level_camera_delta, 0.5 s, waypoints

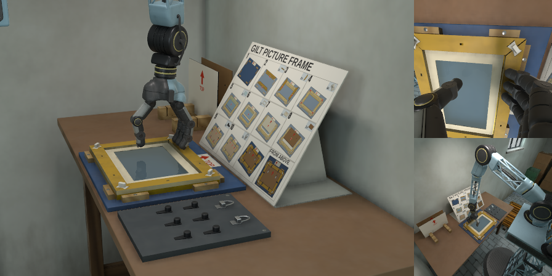R -128 484 1462, -9 100 -4, 92 10 37, 89, tips 0 -57 176, 30 55 178, 0 55 178, -30 55 178. Base. Camera 538, 0 31 95, 100 0 0

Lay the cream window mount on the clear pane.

R500478509500500500484t500509500i500491501m500491501r500491500 B500500500
